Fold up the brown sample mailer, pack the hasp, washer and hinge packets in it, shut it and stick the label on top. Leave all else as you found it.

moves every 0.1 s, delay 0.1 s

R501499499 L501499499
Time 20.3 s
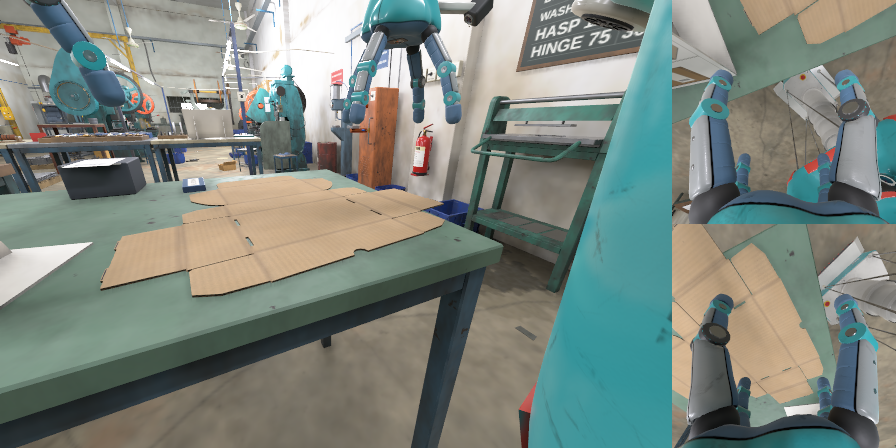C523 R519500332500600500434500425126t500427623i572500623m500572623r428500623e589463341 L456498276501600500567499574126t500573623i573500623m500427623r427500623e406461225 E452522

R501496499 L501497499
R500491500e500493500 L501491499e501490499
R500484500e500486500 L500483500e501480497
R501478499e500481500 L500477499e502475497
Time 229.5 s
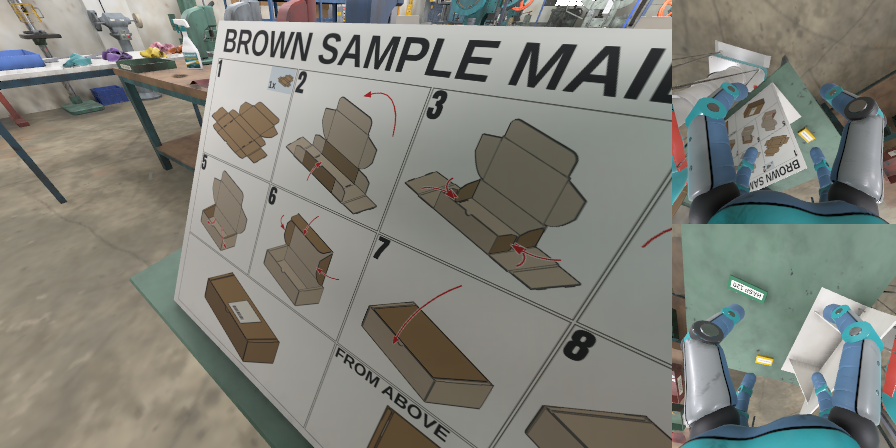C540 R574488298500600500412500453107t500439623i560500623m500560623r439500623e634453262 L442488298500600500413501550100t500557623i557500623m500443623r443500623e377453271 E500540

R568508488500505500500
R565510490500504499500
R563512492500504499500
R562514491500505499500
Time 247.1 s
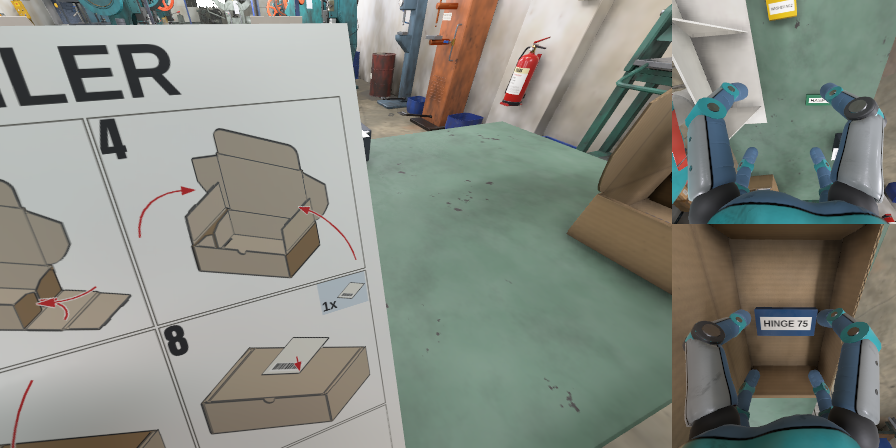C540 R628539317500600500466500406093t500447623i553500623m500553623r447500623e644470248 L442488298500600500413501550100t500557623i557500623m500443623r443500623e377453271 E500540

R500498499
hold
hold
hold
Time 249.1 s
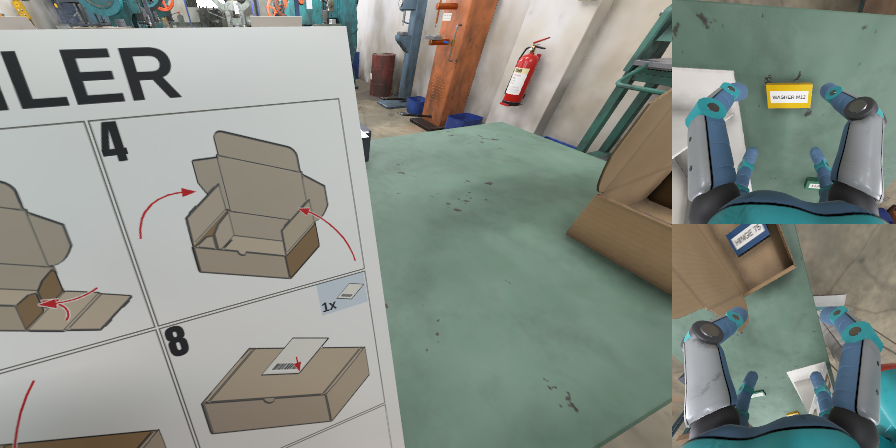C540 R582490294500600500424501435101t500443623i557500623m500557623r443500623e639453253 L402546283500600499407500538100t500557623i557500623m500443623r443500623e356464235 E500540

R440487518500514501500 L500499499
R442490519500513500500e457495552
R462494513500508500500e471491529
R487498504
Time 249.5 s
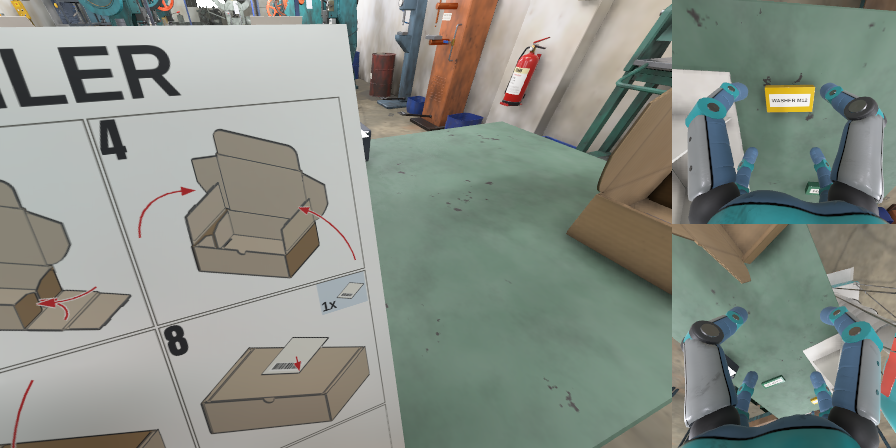C540 R560486301501600500414501449101t500443623i557500623m500557623r443500623e624452274 L402546283500600500407500538100t500557623i557500623m500443623r443500623e356464235 E500540

hold
R502499498
L499502500
L498514502
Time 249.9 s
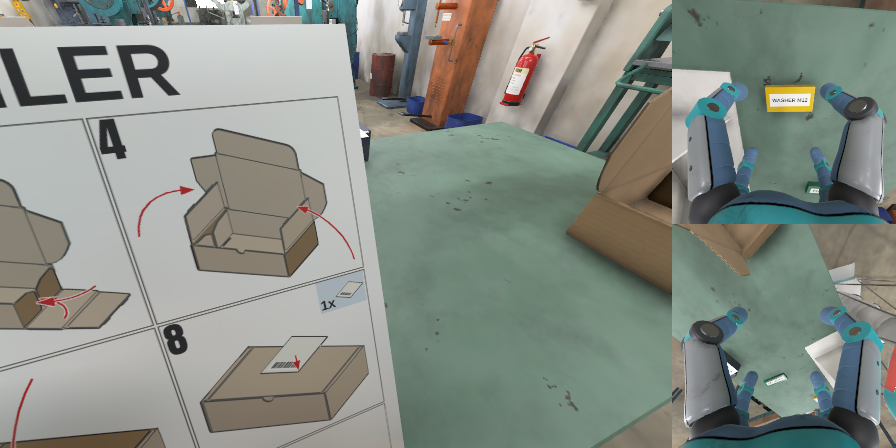C540 R559487301500600500414500449101t500443623i557500623m500557623r443500623e623452274 L402546284500600500407500538100t500557623i557500623m500443623r443500623e356464235 E500540

L499526503500499500500
L499528503
L498526502
L499521501
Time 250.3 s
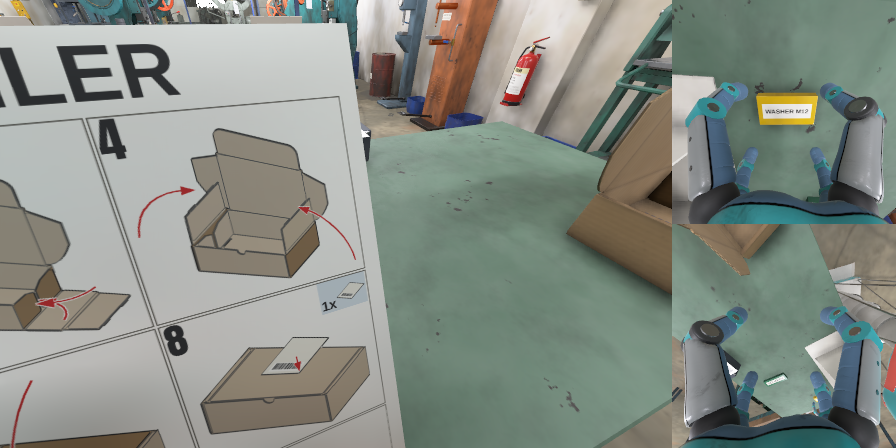C540 R559487301500600500414500449101t500443623i557500623m500557623r443500623e623452274 L402558285500600500407500537100t500557623i557500623m500443623r443500623e356472238 E500540

L500517500
L500513499
L500509499t500495500i496500500m500503500r504500500
Li495500500m500504500r505500500
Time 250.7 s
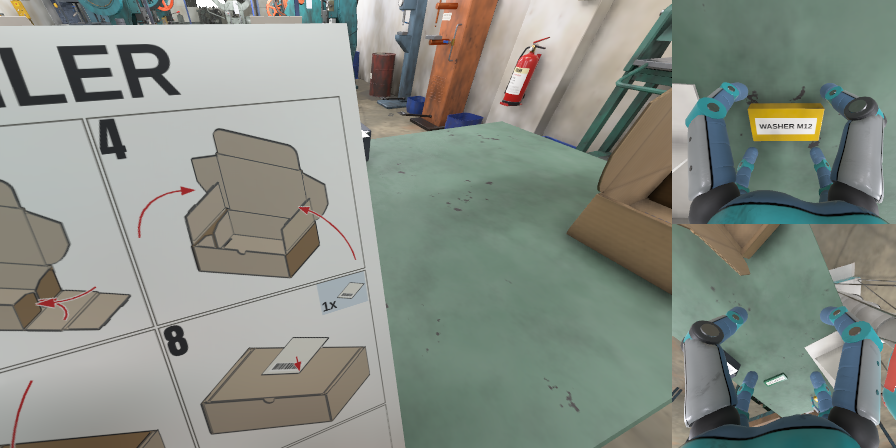C540 R559487301500600500414500449101t500443623i557500623m500557623r443500623e623452274 L402565285500600500407500537099t500556623i556500623m500443623r444500623e356476239 E500540

L500500500t500495500m500504500r505500500
Li495500500m500504500r505500500
Li495500500m500504500r505500500
Lt500499500i495500500m500504500r505500500
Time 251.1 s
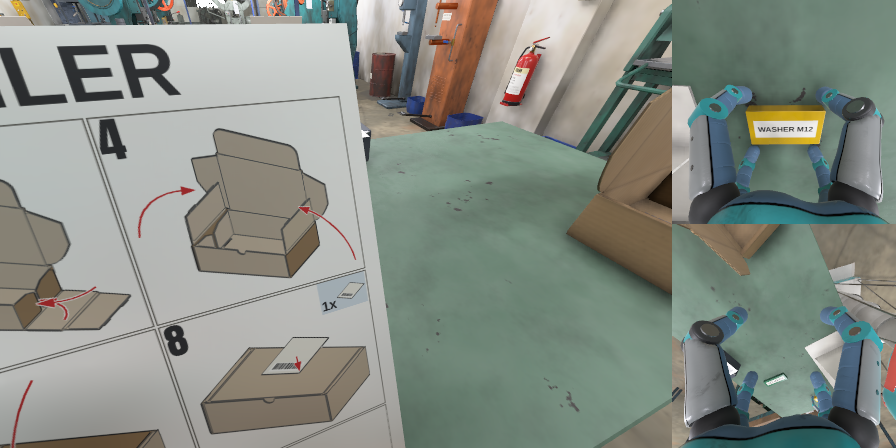C540 R559487301500600500414500449101t500443623i557500623m500557623r443500623e623452274 L401565285500600500407500537090t500551623i550500623m500448623r450500623e356476239 E500540

Lt500498500i495500500m500505500r505500500
Lt500497500i495500500m500505500r505500500
Lt500496500i495500500m500505500r505500500
Li495500500m500505500r505500500
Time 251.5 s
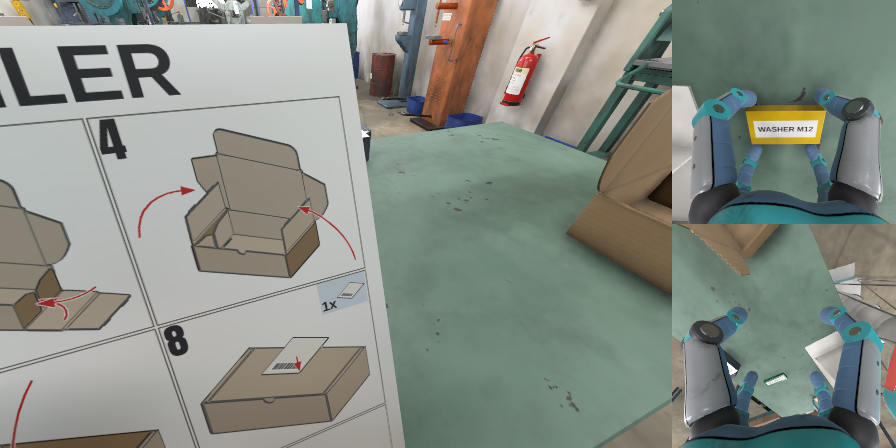C540 R559487301500600500414500449101t500443623i557500623m500557623r443500623e623452274 L401565285500600500407500537082t500549623i545500623m500453623r455500623e356476239 E500540

Lt500496500i495500500m500505500r505500500
Lt500495500i495500500m500505500r505500500
Lt500495500i495500500m500505500r505500500
Lt500495500i495500500m500505500r505500500
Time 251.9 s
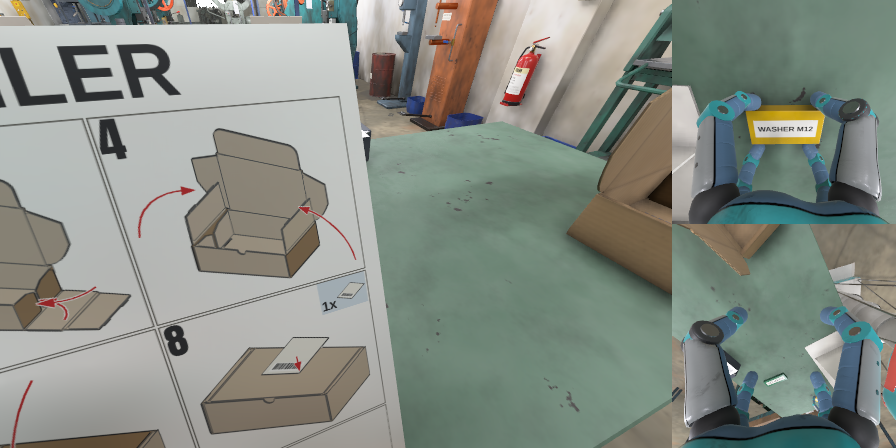C540 R559487301500600500414500449101t500443623i557500623m500557623r443500623e623452274 L401565285500600500407500537072t500544623i540500623m500458623r460500623e356476239 E500540

Lt500495500i495500500m500505500r500500501
Lt500495500i500500499m500500499r499500500
Lt500499500i499500500m500501500r502500500
Lt500495499i490500498m500510498r511500498
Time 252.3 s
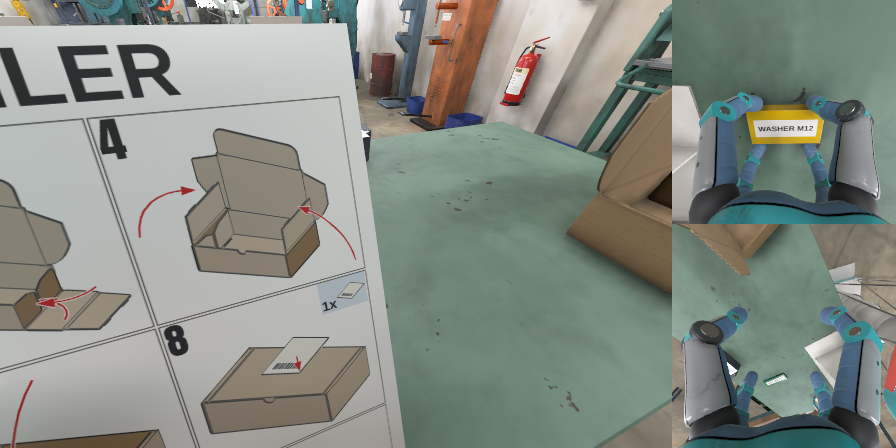C540 R559487301500600500414500449101t500443623i557500623m500557623r443500623e623452274 L401565285500600500407500537067t500540623i539500623m500459623r460500623e356476239 E500540

Lt500490498i482500496m500519496r519500495
Lt500486497i477500494m500523494r523500494
L500498499t500486497r521500494
L500496499
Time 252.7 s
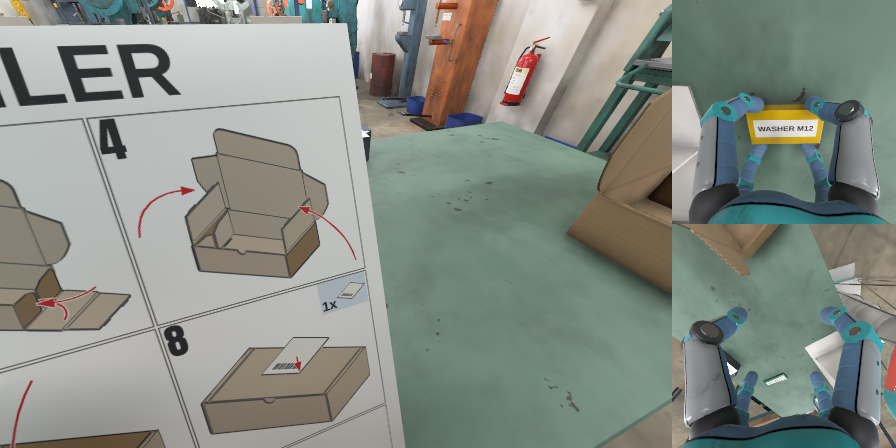C540 R559487301500600500414500449101t500443623i557500623m500557623r443500623e623452274 L401565285500600500407500537063t500538623i537500623m500462623r463500623e356476239 E500540

L500493499
L501489500
L501485500
L500479500
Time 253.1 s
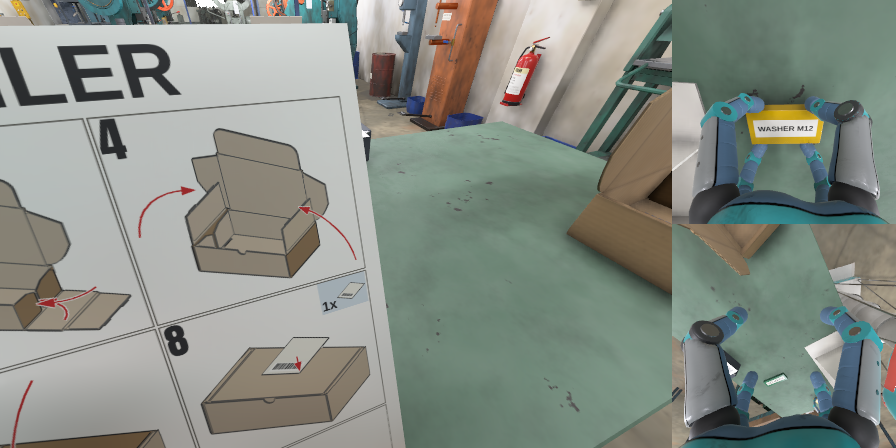C540 R559487301500600500414500449101t500443623i557500623m500557623r443500623e623452274 L402561285500600500407500537063t500538623i537500623m500462623r463500623e356474239 E500540

L500473499
L500466499
L500459499t500493498i480500494r512500496
L501443500r503500500
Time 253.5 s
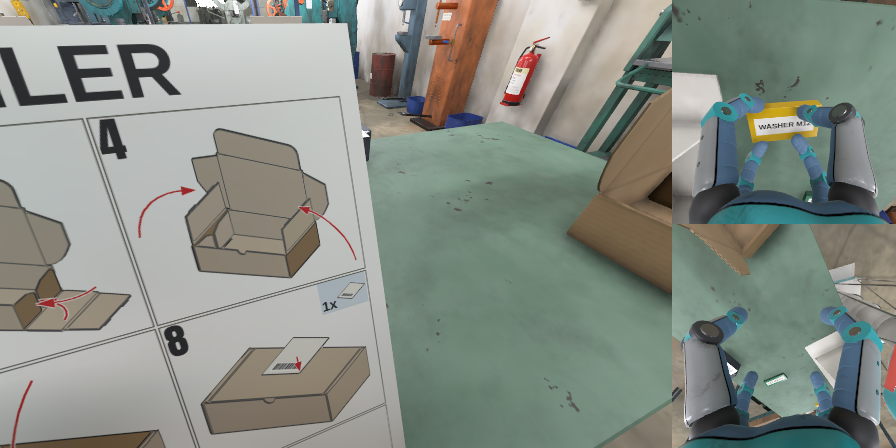C540 R559487301500600500414500449101t500443623i557500623m500557623r443500623e623452274 L402547285500600501407500537050t500526620i537500623m500463623r482500618e356465236 E500540

L501438500r500500501
L501461500t500501500
hold
L500499500
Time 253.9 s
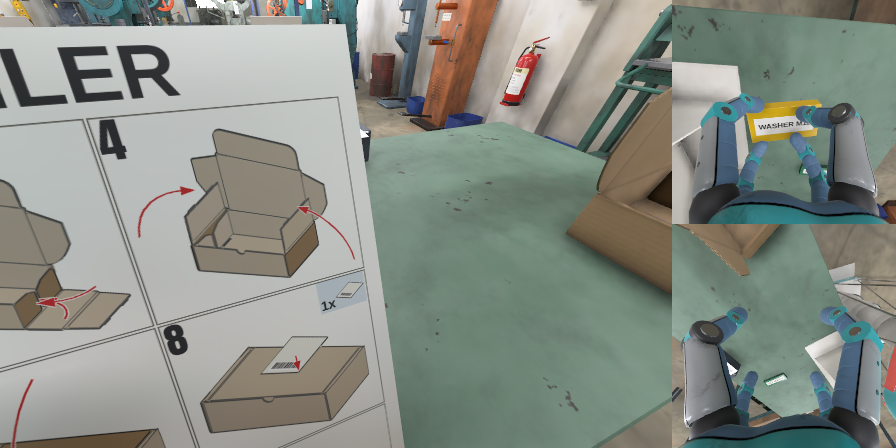C540 R559487301500600500414500449101t500443623i557500623m500557623r443500623e623452274 L402531285500600500407500537050t500526620i537500623m500463623r481500619e356457232 E500540

hold
hold
hold
L501467500
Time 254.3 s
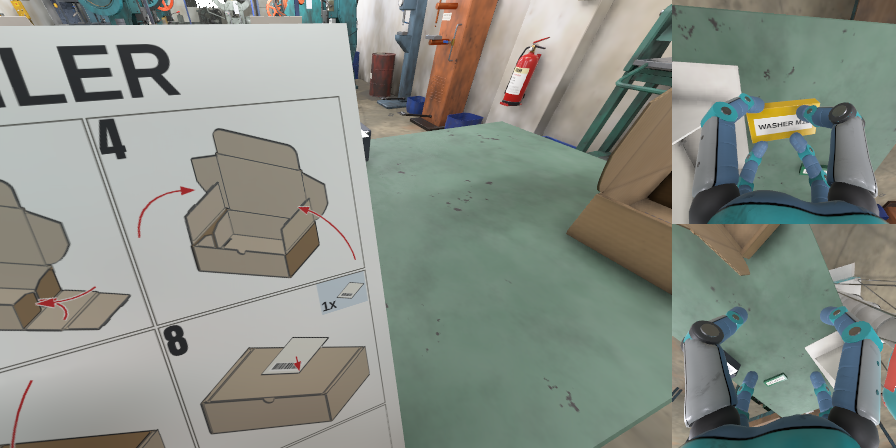C540 R559487301500600500414500449101t500443623i557500623m500557623r443500623e623452274 L402531285500600500407500537051t500527620i537500623m500463623r481500619e356457232 E500540

L503436501
L506430500
L507442500
L506455502
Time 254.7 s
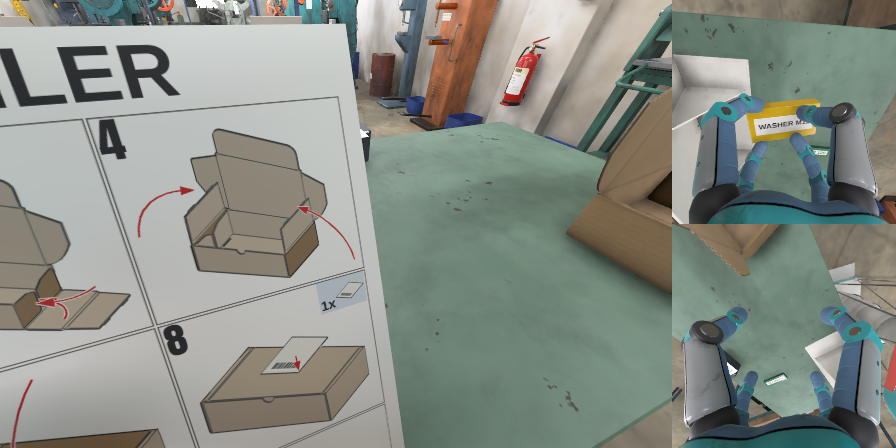C540 R559487301500600500414500449101t500443623i557500623m500557623r443500623e623452274 L404505286500600501407500537051t500527620i537500623m500463623r481500619e357450230 E500540

L508464504499501500500
L517472506499502500500
L527477510500503500500
L541481516500504500500e514510551
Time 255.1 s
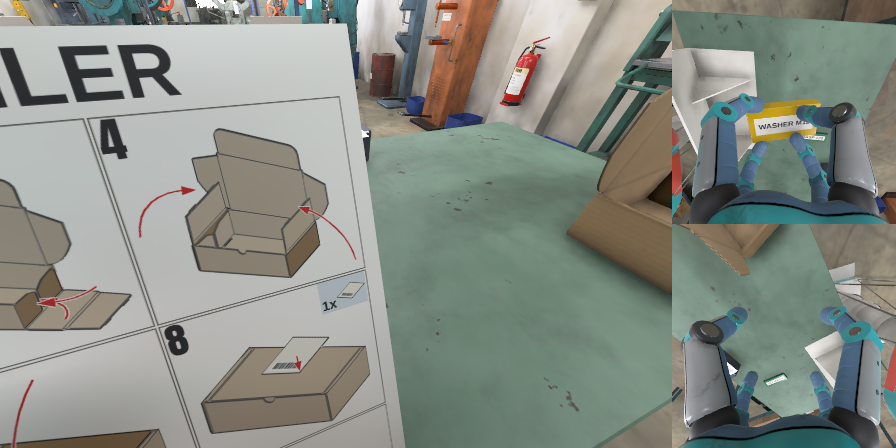C540 R559487301500600500414500449101t500443623i557500623m500557623r443500623e623452274 L411492289500600500408500540051t500527620i537500623m500463623r481500619e359451240 E500540

L554484521500505500500e525509564
L565488524500507500500e537504569
L566492524501507500500e544495561
L542495514501504500500e530493535
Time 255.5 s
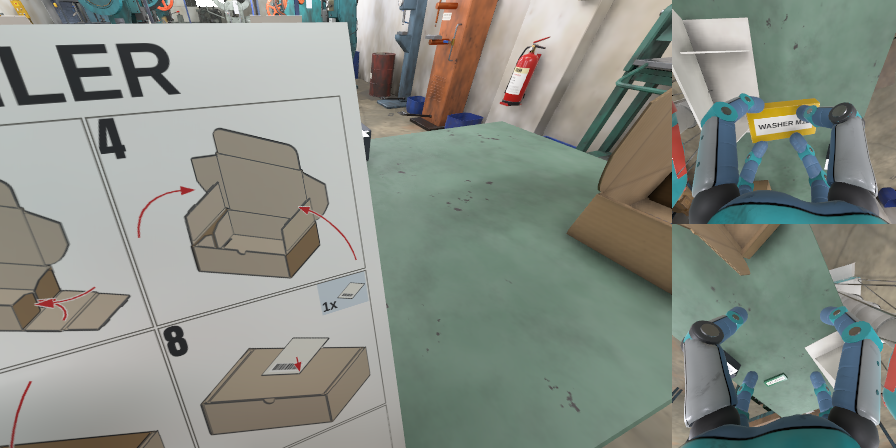C540 R559487301500600500414500449101t500443623i557500623m500557623r443500623e623452274 L437487298499600500413500548051t500527620i537500623m500463623r481500619e374452267 E500540

L514498503e510497510
hold
hold
hold
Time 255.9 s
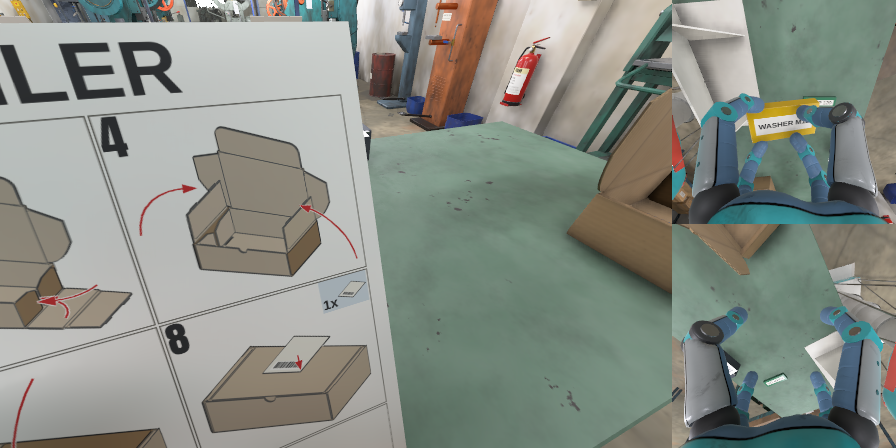C540 R559486301500600500414500449101t500443623i557500623m500557623r443500623e624452274 L440487300500600500413500549051t500527620i537500623m500463623r481500619e377451270 E500540

L501498500
hold
hold
hold
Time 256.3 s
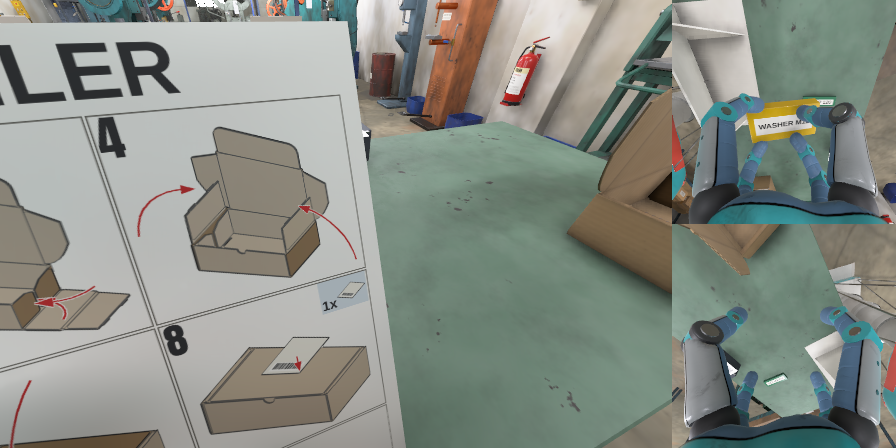C540 R559486301500600500414500449101t500443623i557500623m500557623r443500623e623452274 L440487300500600500413500549051t500527620i537500623m500463623r481500619e376451270 E500540

hold
hold
hold
hold
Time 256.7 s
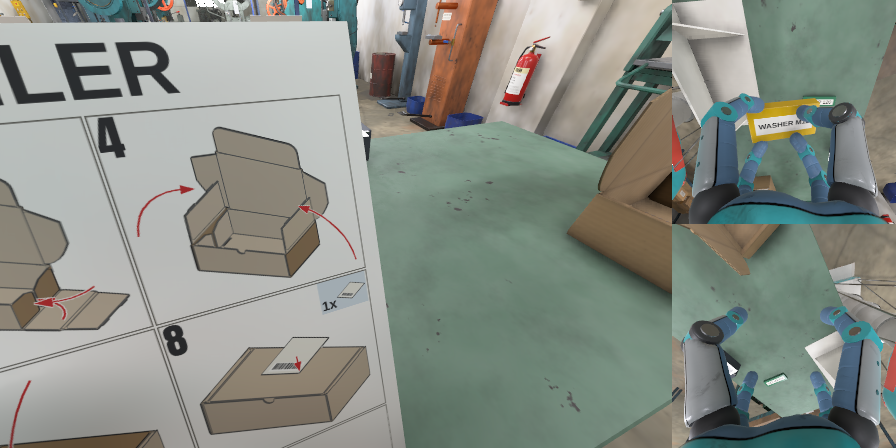C540 R559486301500600500414500449101t500443623i557500623m500557623r443500623e623452274 L440487300500600500413500549051t500527620i537500623m500463623r481500619e376451270 E500540

hold
hold
hold
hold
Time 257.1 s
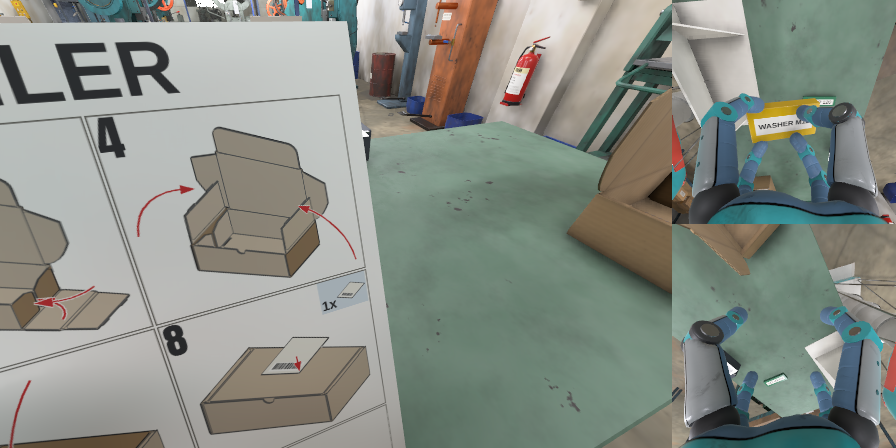C540 R559486301500600500414500449101t500443623i557500623m500557623r443500623e623452274 L440487300500600500413500549051t500527620i537500623m500463623r481500619e376451270 E500540

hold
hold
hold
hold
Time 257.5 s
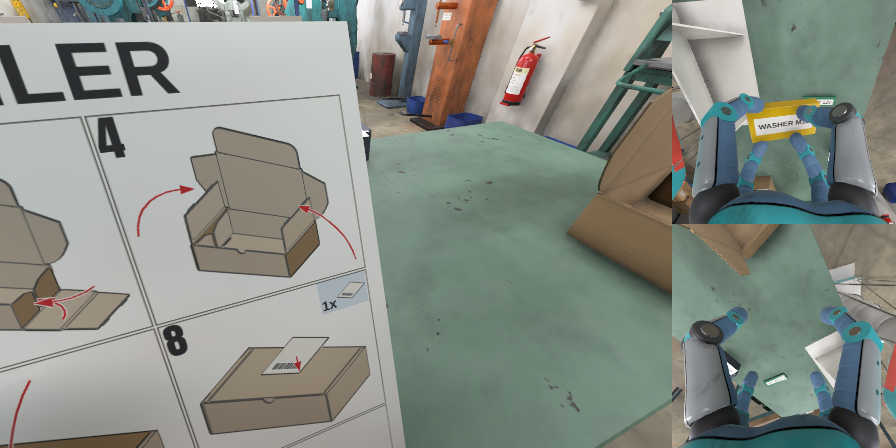C540 R559486301500600500414500449101t500443623i557500623m500557623r443500623e623452274 L440487300500600500413500549051t500527620i537500623m500463623r481500619e376451270 E500540

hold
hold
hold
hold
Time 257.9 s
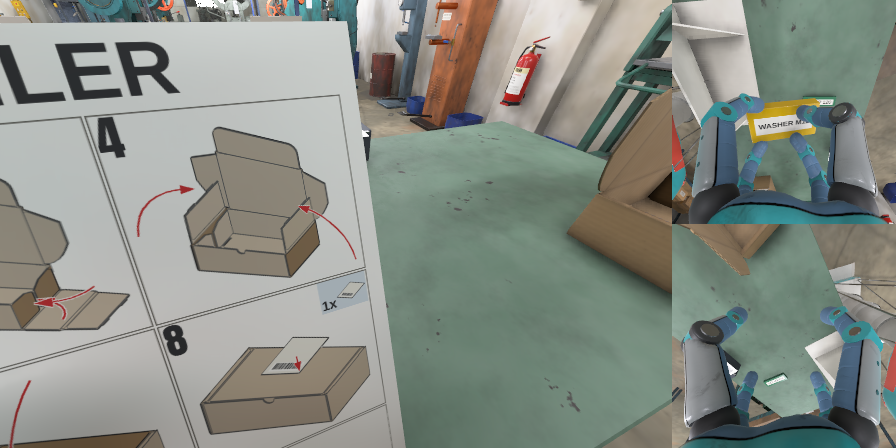C540 R559486301500600500414500449101t500443623i557500623m500557623r443500623e623452274 L440487300500600500413500549051t500527620i537500623m500463623r481500619e376451270 E500540

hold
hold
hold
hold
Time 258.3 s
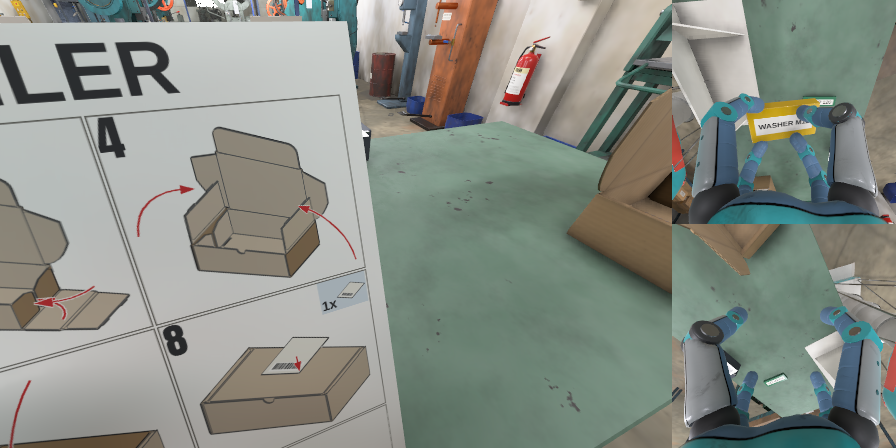C540 R559486301500600500414500449101t500443623i557500623m500557623r443500623e623452274 L440487300500600500413500549051t500527620i537500623m500463623r481500619e376451270 E500540

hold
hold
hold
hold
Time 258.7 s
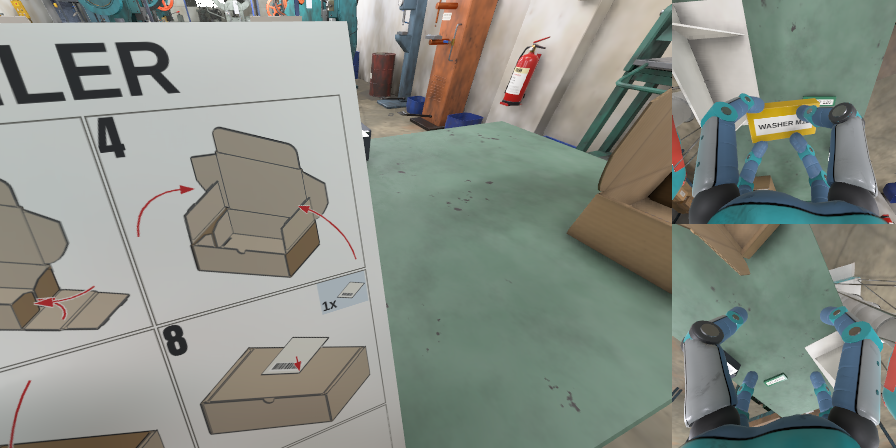C540 R559486301500600500414500449101t500443623i557500623m500557623r443500623e623452274 L440487300500600500413500549051t500527620i537500623m500463623r481500619e376451270 E500540

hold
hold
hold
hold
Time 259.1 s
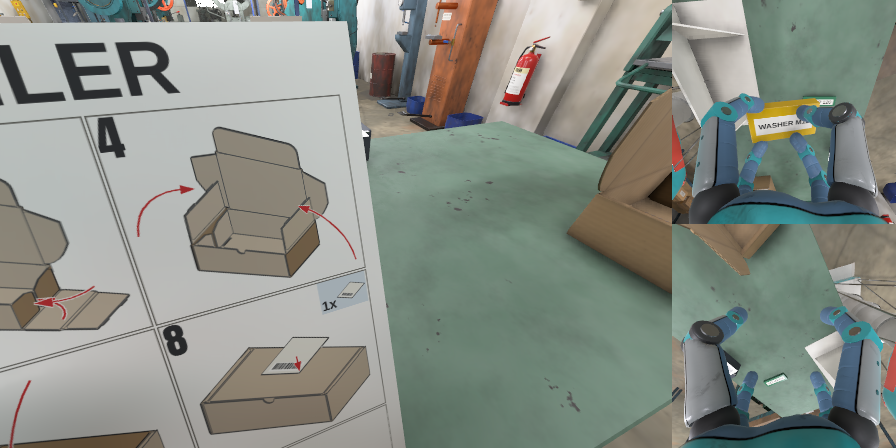C540 R559486301500600500414500449101t500443623i557500623m500557623r443500623e623452274 L440487300500600500413500549051t500527620i537500623m500463623r481500619e376451270 E500540

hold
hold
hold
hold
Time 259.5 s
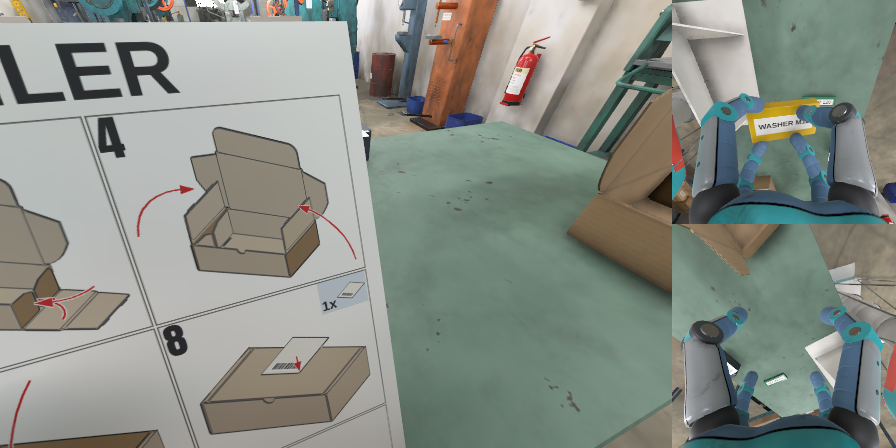C540 R559486301500600500414500449101t500443623i557500623m500557623r443500623e623452274 L440487300500600500413500549051t500527620i537500623m500463623r481500619e376451270 E500540

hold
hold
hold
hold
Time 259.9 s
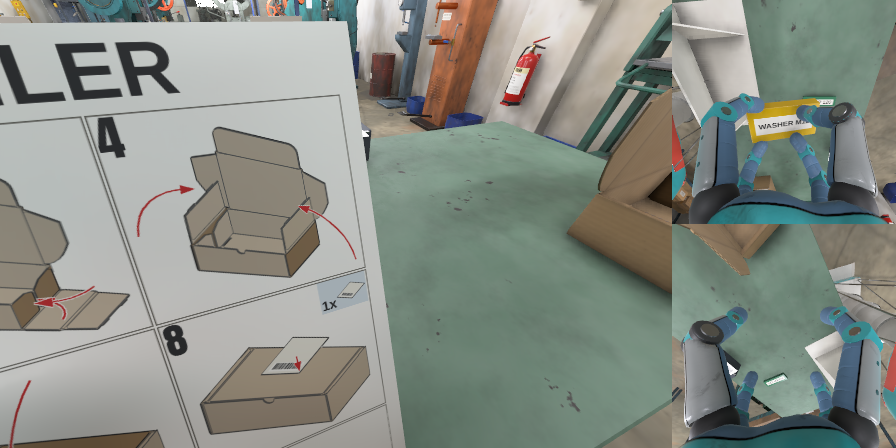C540 R559486301500600500414500449101t500443623i557500623m500557623r443500623e623452274 L440487300500600500413500549051t500527620i537500623m500463623r481500619e376451270 E500540

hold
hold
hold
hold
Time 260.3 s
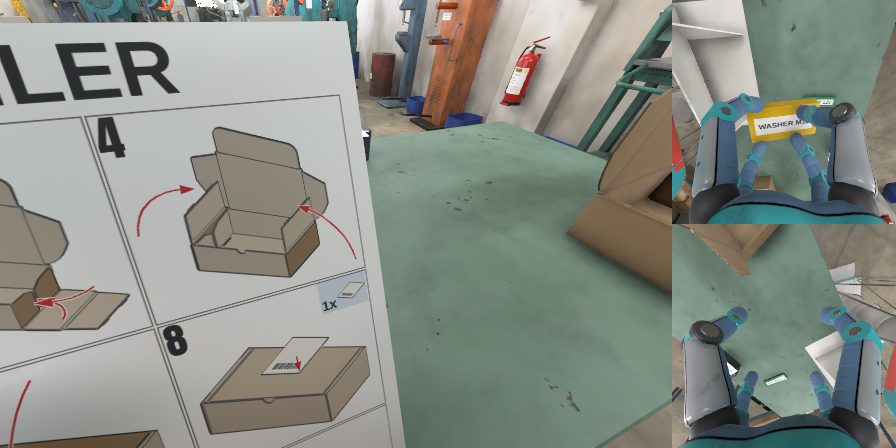C540 R559486301500600500414500449101t500443623i557500623m500557623r443500623e623452274 L440487300500600500413500549051t500527620i537500623m500463623r481500619e376451270 E500540

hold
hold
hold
L478515503505500500500
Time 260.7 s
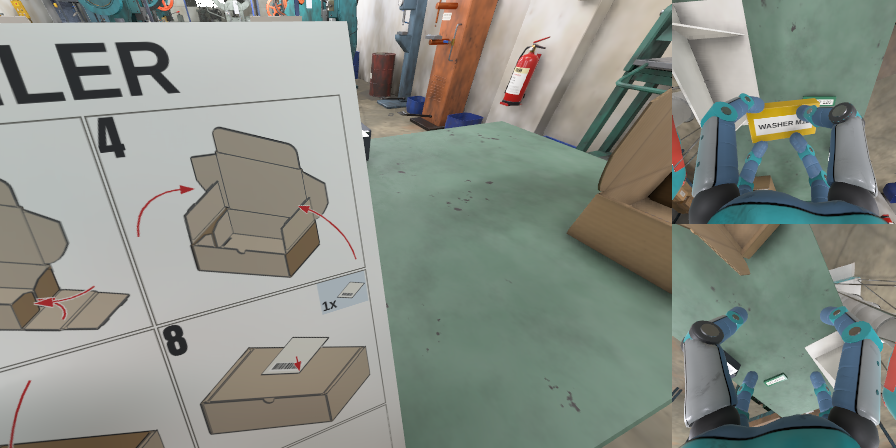C540 R559486301500600500414500449101t500443623i557500623m500557623r443500623e623452274 L440487300500600500413500549051t500527620i537500623m500463623r481500619e376451270 E500540

L456533507510500500500
L450541506512500500500
L458542505511500500500
L471544504508500500500
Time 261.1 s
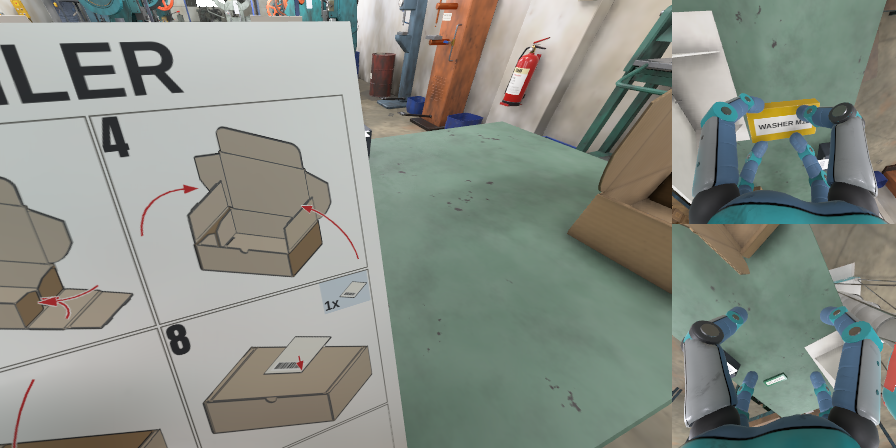C540 R559486301500600500414500449101t500443623i557500623m500557623r443500623e624452274 L422504304500599516413492548051t500527620i537500623m500463623r481500619e363457253 E500540

L481546502505500500500
L490552501
L497557499
L500561499e501526507
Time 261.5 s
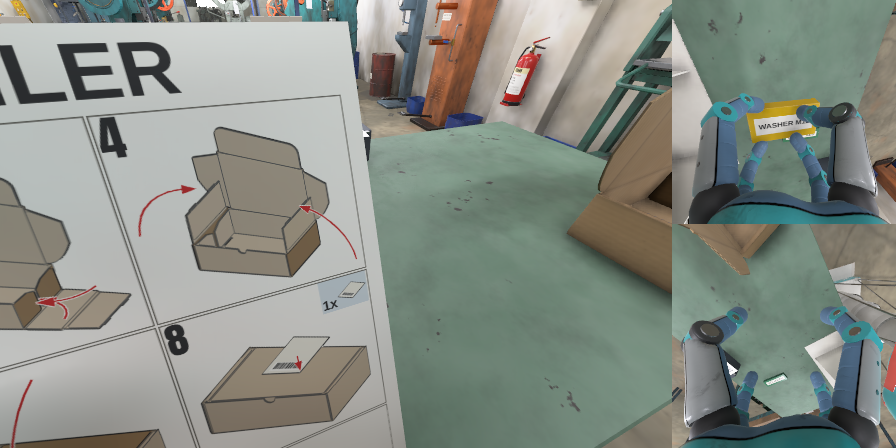C540 R559486301500600500414500449101t500443623i557500623m500557623r443500623e623452274 L417527305500598520413491548051t500527620i537500623m500463623r481500619e360466249 E500540

L500562499
L500555498
L500545498
L500532499501500501500
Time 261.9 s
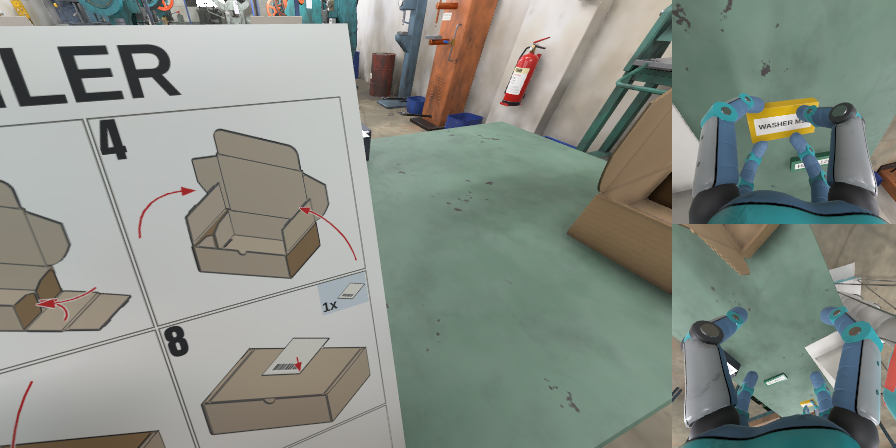C540 R559487301500600500414500449101t500443623i557500623m500557623r443500623e623452274 L417552304500598520412491547051t500527620i537500623m500463623r481500619e361478251 E500540

L500522499
L500516499
L500513499
L500512499
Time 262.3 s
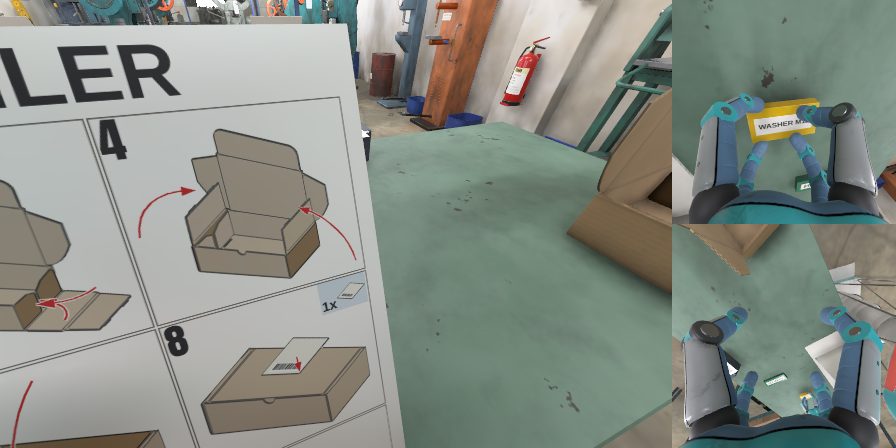C540 R559487301500600500414500449101t500443623i557500623m500557623r443500623e623452274 L417561305500598520413490547051t500527620i537500623m500463623r481500619e362483252 E500540

L500511499m500519495
L500506499t500507502i489500498m500511498r491500503
Lt500519503i506500501m500495501r475500505
Lt500527503i518500501m500483500r465500504
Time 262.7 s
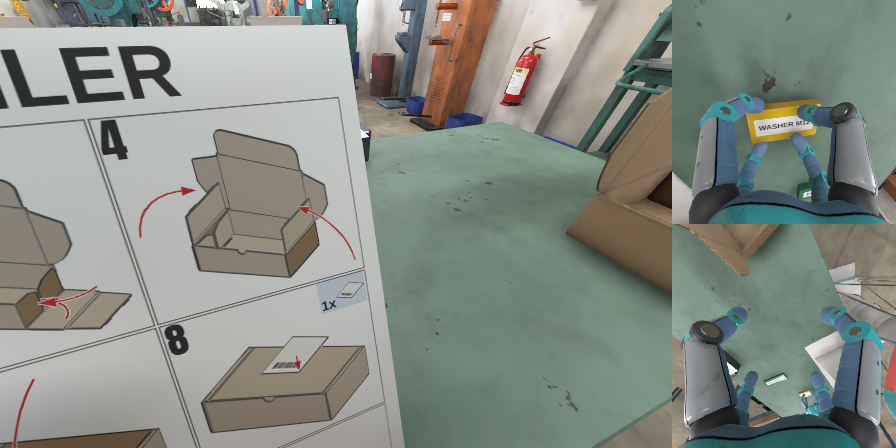C540 R559487301500600500414500449101t500443623i557500623m500557623r443500623e623452274 L417563305499598521413489547058t500533622i537500623m500462623r474500621e363485252 E500540

Lt500523501i520500500m500481500r470500502
Li518500499m500483499
Li518500499m500492499
Li515500499m500498500
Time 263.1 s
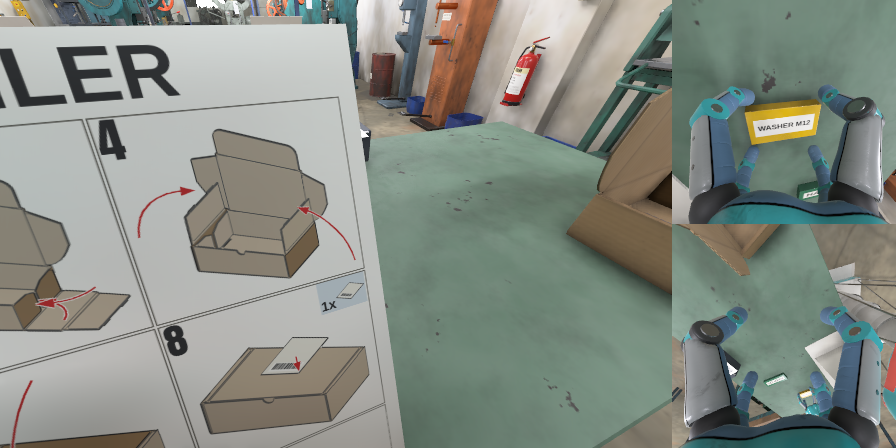C540 R559487301500600500414500449101t500443623i557500623m500557623r443500623e623452274 L417564305499598520413490547099t500556623i552500623m500443623r446500624e363485253 E500540

Li513500499
Li512500499
hold
L499499498499500499500
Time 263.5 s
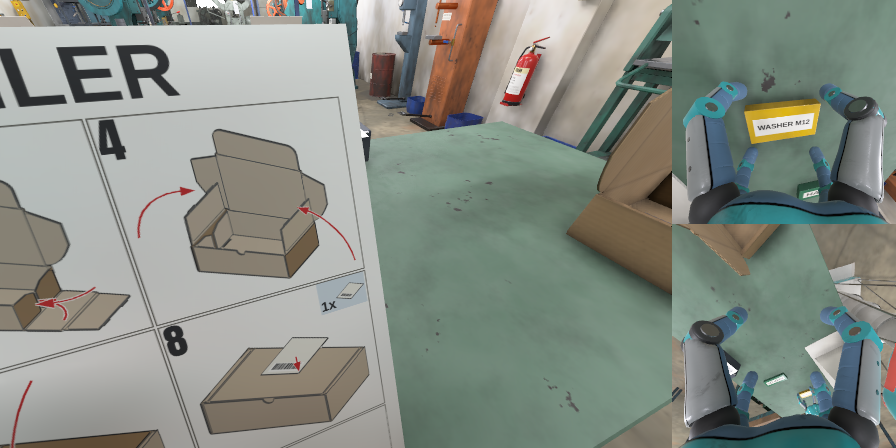C540 R559487301500600500414500449101t500443623i557500623m500557623r443500623e623452274 L417563305499598520413490547099t500556623i559500623m500443623r445500623e363485253 E500540

L499497499497500499500i506500499
L499492501494499500500
L500486501492499500500i494500501
L500482502489499500500i492500501
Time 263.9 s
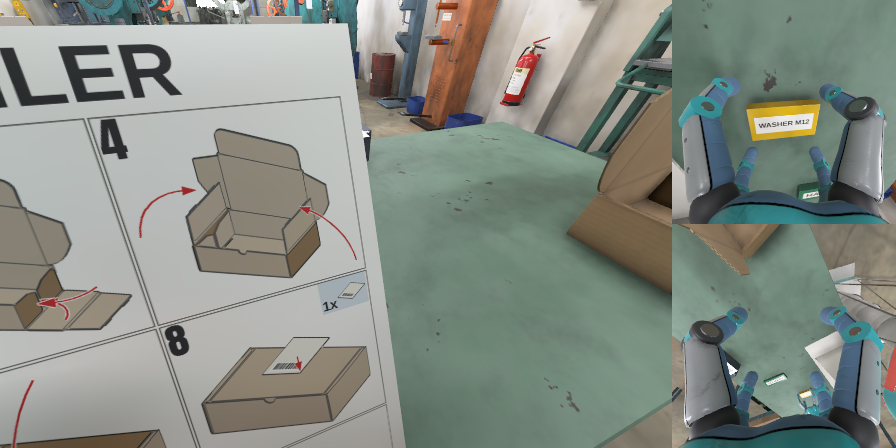C540 R559487301500600500414500449101t500443623i557500623m500557623r443500623e623452274 L417561305500599512412494548099t500556623i564500622m500444623r445500623e364483255 E500540

L499481502488498500500i492500501
L500487501492499499500
L500495500
hold
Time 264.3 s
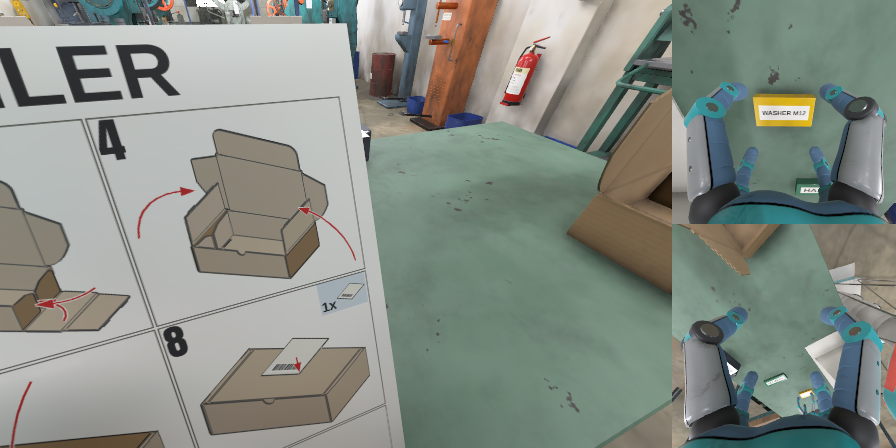C540 R559487301500600500414500449101t500443623i557500623m500557623r443500623e623452274 L417556305500600500412500547099t500556623i557500623m500444623r445500623e365481257 E500540

hold
L501509499r499500500
L501518499500501501500
L501520499
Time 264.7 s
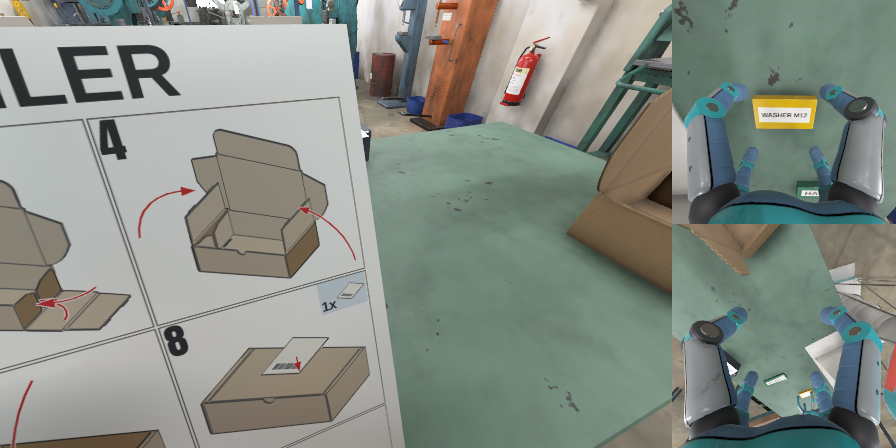C540 R559487301500600500414500449101t500443623i557500623m500557623r443500623e623452274 L417560305500600500412500547099t500556623i556500623m500444623r444500623e366484258 E500540

L501516499500501500500
L501511499
L500506499t500496500i495500500m500504500r503500500
L500502499t500495500i494500500r504500500
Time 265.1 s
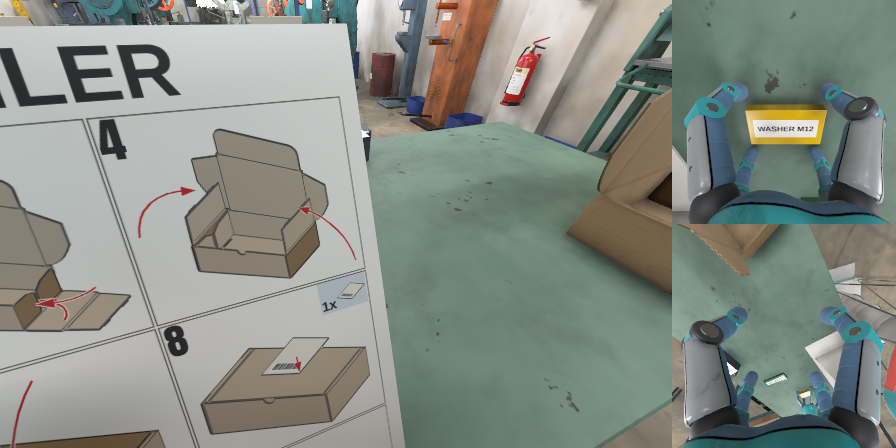C540 R559487301500600500414500449101t500443623i557500623m500557623r443500623e623452274 L417566305500600500412500548099t500556623i556500623m500444623r444500623e367487259 E500540

Lm500504500r504500500
Lt500497500i494500500m500505500r505500500
Li494500500m500505500r505500500
Lm500505500r505500500
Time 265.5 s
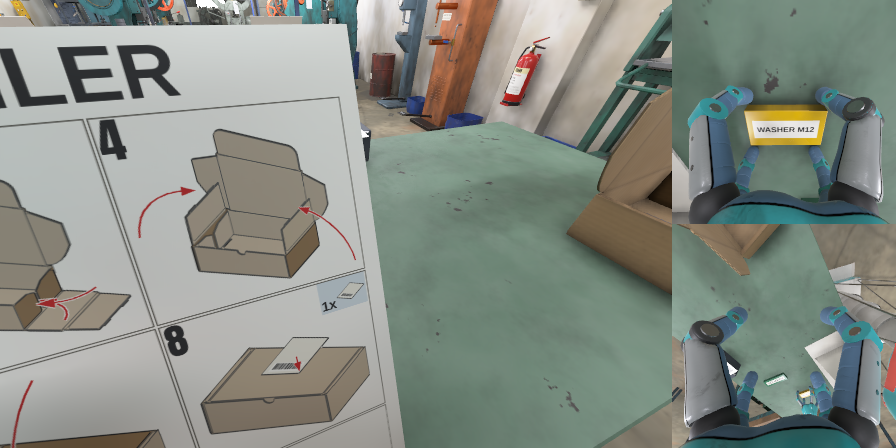C540 R559487301500600500414500449101t500443623i557500623m500557623r443500623e623452274 L417566305500600500412500548091t500551623i549500623m500447623r447500623e367487258 E500540

Lt500498500i495500500m500505500r505500500
Lt500497500i495500500m500506500r505500500
Li495500500r505500500
Lt500497500i495500500m500506500r505500500
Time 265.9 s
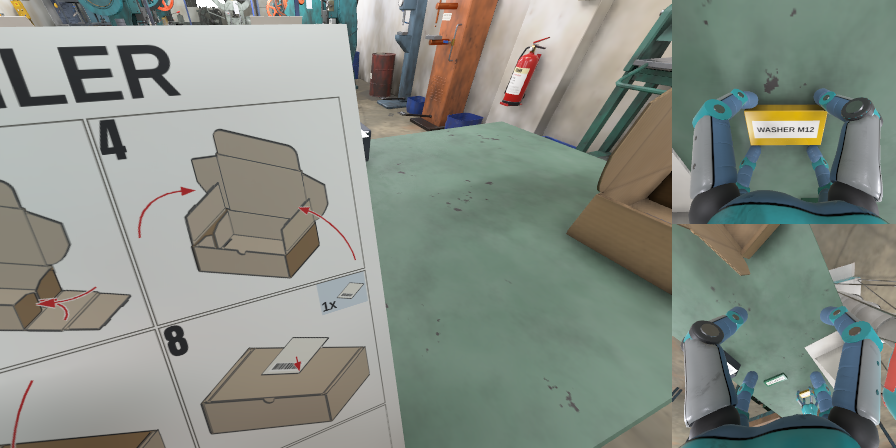C540 R559487301500600500414500449101t500443623i557500623m500557623r443500623e623452274 L417566305500600500412500548084t500548623i543500623m500451623r451500623e367487258 E500540

Lt500497500i495500500m500506500r505500500
Lt500496500i495500500r505500500
Lt500495500i495500500m500505500r505500500
Lt500495500i495500500m500505500r505500500
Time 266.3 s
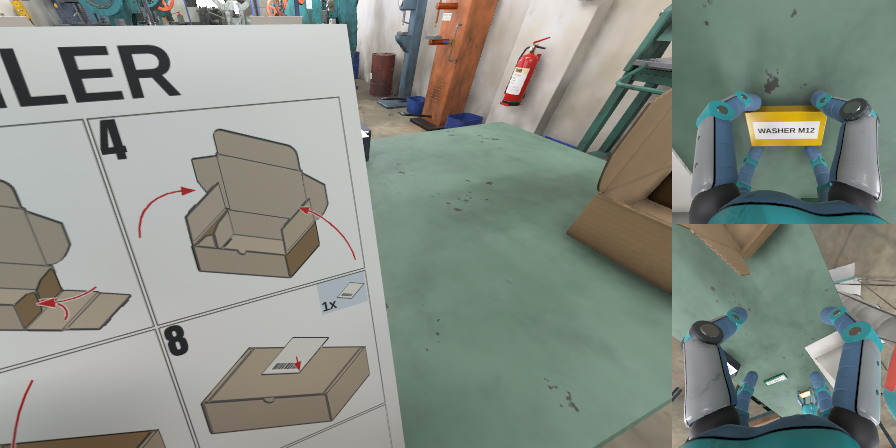C540 R559487301500600500414500449101t500443623i557500623m500557623r443500623e623452274 L417566305500600500412500548075t500544623i540500623m500456623r455500623e367487258 E500540

Lt500495500i495500500m500505500r505500500
Lt500495500i495500500m500505500r505500500
Lt500495500i501500500m500500501r505500500
Lt500495500i501500500r505500500
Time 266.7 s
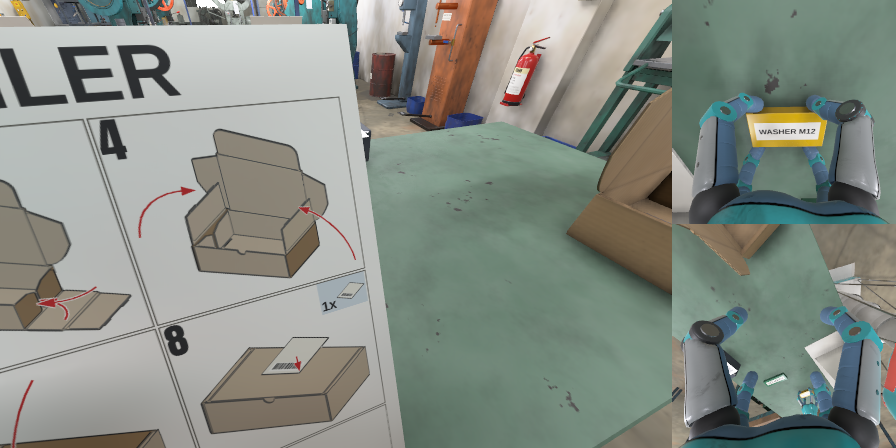C540 R559487301500600500414500449101t500443623i557500623m500557623r443500623e623452274 L417566305500600500412500548067t500539623i538500623m500458623r459500623e367487258 E500540

Lt500499500i499500500m500501500r501500500
Lt500495499i489500498m500510499r508500499
Lt500489498i482500496m500518497r516500497
Lt500485496i478500494m500523495r521500495
Li480500494r521500495
L499497499
